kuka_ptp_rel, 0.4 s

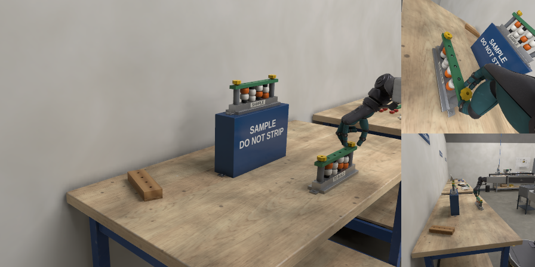R joints 33 88 236 36 -86 -89, 704 -292 118, 0 -1 -100, 59 81 -1, 36, tips 15 22 122, 23 72 123, 6 73 123, -8 31 78, -18 32 71. Torso joints 697. Base. Camera -78 921 526, 79 -55 -27, -58 -82 0

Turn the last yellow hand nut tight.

PTP_REL {A1 -0.56, A2 0.13, A3 28.0, A4 -1.14, A5 -8.42, A6 -11.37}
GRIP(21.5)
SET_thumb({thumb_x 0.0, thumb_y 3.1, thumb_z 0.0})
SET_index({index_x 0.0, index_y -5.1, index_z 0.0})
SET_middle({middle_x 0.0, middle_y -4.9, middle_z 0.2})
